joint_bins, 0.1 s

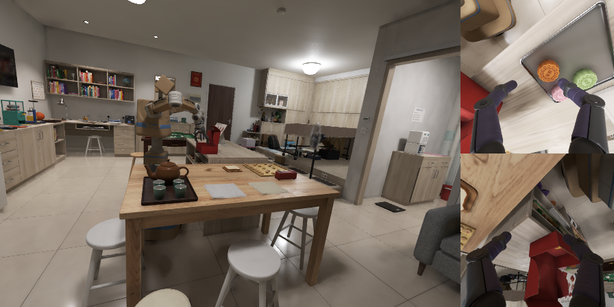R joints 119 47 -117 115 -51 10 10, 424 -211 142, 22 37 -90, -86 51 0, 89, tips 0 -53 146, 0 53 147. L joints 118 55 -125 102 -66 8 29, 416 391 85, 13 -5 -99, 29 96 -1, 70, tips 0 44 146, 0 -43 146. Torso joints 456. Base. Camera 444 -1856 386, 14 97 -19, 99 -12 9

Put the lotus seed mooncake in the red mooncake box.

128 128 128 128 128 128 128 181 128 128 128 128 128 128 128 128 127 125 128 130 122 142 128 128 128 128 128 128 128 128 128 128
